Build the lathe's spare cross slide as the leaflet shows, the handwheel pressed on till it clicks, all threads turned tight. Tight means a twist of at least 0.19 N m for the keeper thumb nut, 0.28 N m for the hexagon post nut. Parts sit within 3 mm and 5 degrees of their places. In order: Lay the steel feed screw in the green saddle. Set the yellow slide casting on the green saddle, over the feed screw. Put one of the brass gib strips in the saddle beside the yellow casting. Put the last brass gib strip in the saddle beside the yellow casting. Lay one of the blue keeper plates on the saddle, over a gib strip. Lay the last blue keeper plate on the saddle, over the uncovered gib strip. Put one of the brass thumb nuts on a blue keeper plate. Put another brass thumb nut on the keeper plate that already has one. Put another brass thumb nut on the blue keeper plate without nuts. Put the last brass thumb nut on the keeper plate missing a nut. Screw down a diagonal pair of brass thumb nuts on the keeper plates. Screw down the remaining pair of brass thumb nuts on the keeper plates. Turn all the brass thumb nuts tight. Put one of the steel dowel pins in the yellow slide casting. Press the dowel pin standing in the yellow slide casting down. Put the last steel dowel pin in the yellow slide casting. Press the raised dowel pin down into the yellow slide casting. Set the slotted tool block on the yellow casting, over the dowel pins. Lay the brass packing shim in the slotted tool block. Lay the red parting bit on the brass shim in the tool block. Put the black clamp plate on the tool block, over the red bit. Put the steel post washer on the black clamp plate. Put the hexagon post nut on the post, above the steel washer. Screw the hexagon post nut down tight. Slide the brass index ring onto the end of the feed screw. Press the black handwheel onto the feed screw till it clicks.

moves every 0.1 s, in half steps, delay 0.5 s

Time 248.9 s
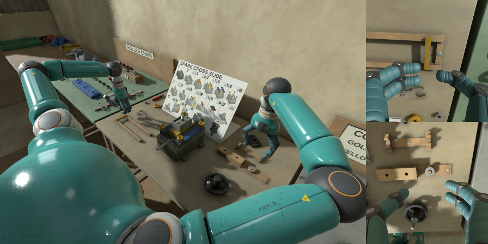C537 R568619372501600500571499430062t500460646i512539647m488539647e567574299 L419640458501600500428500569022t500522629i512482630m488483630e355573421

L500510500
hold
hold
Lt500498500i500502500m500502500
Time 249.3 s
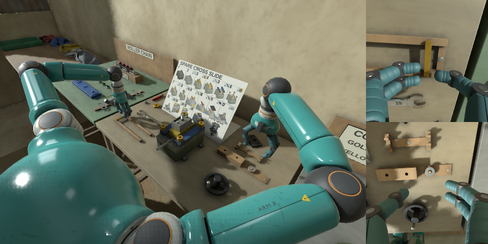C537 R568619372501600500571499430062t500460646i512539647m488539647e567574299 L419645458501600500427500569020t500520629i512482631m488483631e355573421

Lt500494500i500505500m500505500
Li500505500m500505500
Li500506500m500505500
Lt500497500i500506500m500505500
Lt500497500i500506500m500505500
Lt500496500i500506500m500505500
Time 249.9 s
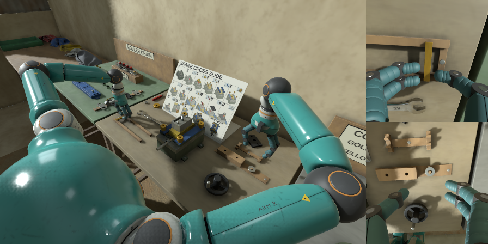C537 R568619372501600500571499430062t500460646i512539647m488539647e567574299 L419648458501600500427500569020t500519630i512482631m488482631e356573422

Lt500501500i500501500m500505500
Lt500499498i500502498m500501499
Lt500497497i500503497m500502498
Lm500501498
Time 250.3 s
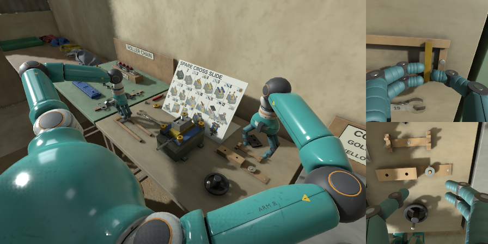C537 R568619372501600500571499430062t500460646i512539647m488539647e567574299 L419648458501600500427500569009t500514630i512488631m488487631e356573422

L500498500t500495498i500504499m500503499
L500494500
L500488500t500495497i500505498m500504498
L500486500t500494496i500506497
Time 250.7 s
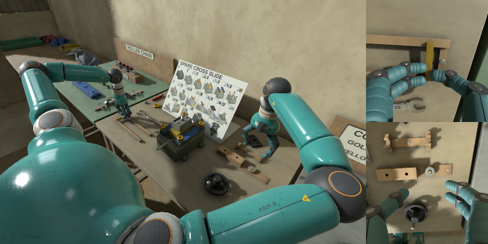C537 R568619372501600500571499430062t500460646i512539647m488539647e567574299 L419648458501600500427500569004t500513630i512492631m488492631e356573422

L509478496500510500500
L521468488500524500500t500493496m500505497
L540462473500546500500
L559460462498570501500t500492495i500507496m500506496
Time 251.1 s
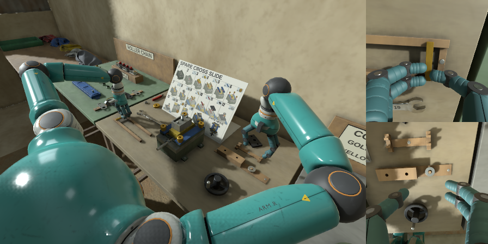C537 R568619372501600500571499430062t500460646i512539647m488539647e567574299 L419648458501600500427500569004t500513630i512492631m488491631e356573422

L570460454500584500500
L574460452500590500500
L574458452500592500500e556472523
L575458450500592500500e558470522
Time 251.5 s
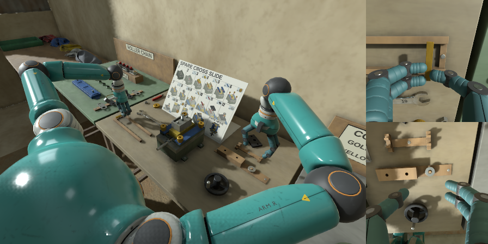C537 R568619372501600500571499430062t500460646i512539647m488539647e567574299 L420644457501600500431500573004t500513630i512492631m488491631e356573422

L575456450500592500500e562474521
L574460449498594501500e566476519
L576456452499594498500e572474514
L574458452499592498500e571474510
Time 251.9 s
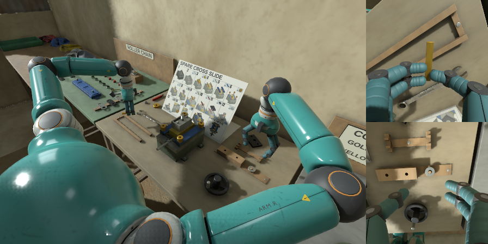C537 R568619372501600500571499430062t500460646i512539647m488539647e567574299 L435634447500600500489500599004t500513630i512492631m488492631e364570427

L575456450499592498500
L577456449500594500500
L575458450500592500500
L575458450499592498500e580478494
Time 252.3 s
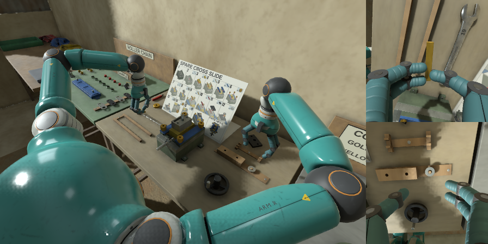C537 R568619372501600500571499430062t500460646i512539647m488539647e567574299 L450625438500600500549500587004t500513630i512492631m488492631e378564432

L575462450499594498500e581478489
L575468450502594499500
L563492457500580500500
L547518469500560500500
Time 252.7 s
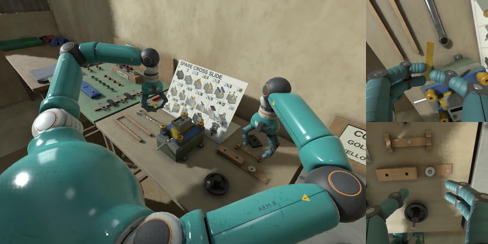C537 R568619372501600500571499430062t500460646i512539647m488539647e567574299 L469615426500600500597500525004t500513630i512492631m488492631e395558434

L527522483499536498500
hold
L500500500
hold
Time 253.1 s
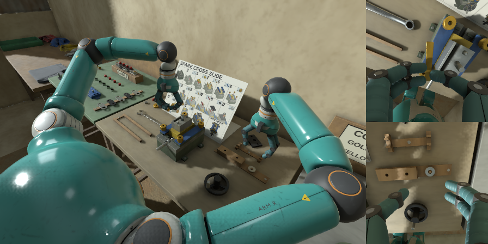C537 R568619372501600500571499430062t500460646i512539647m488539647e567574299 L486606415500600500589500455004t500513630i512492631m488492631e414554432

hold
L500500503502500499500
L496502505
L498504504
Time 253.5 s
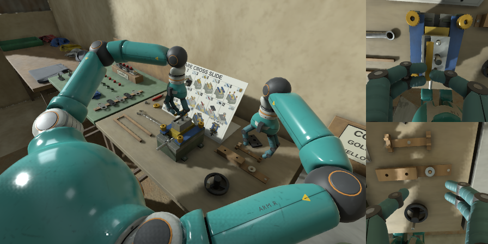C537 R568619372501600500571499430062t500460646i512539647m488539647e567574299 L493609411500600500572500431004t500513630i512492631m488492631e422556432

L500508503499500498500
L500510500
L500510500
L500510500
